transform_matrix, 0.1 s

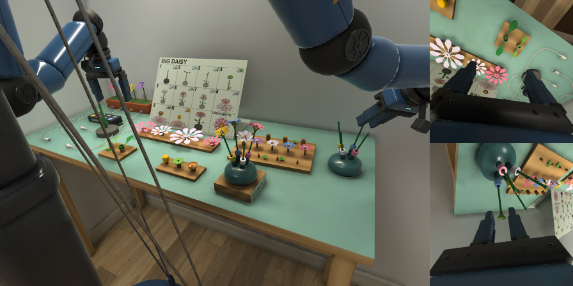R 540 -447 147, 35 56 -75, -60 75 28, 29. L 330 292 211, 10 3 -99, -29 96 0, 94. Base. Camera -201 -403 455, 75 45 -48, 48 -87 -7
right matrix: -0.720 -0.600 0.351 0.540 -0.351 0.750 0.561 -0.447 -0.599 0.280 -0.750 0.147; gripper: 0.029
left matrix: -0.951 -0.294 0.097 0.330 -0.293 0.956 0.031 0.292 -0.101 0.001 -0.995 0.211; gripper: 0.094
base: 0.000 0.000 0.000

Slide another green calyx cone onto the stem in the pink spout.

right matrix: -0.720 -0.599 0.351 0.544 -0.351 0.750 0.561 -0.449 -0.599 0.280 -0.750 0.164
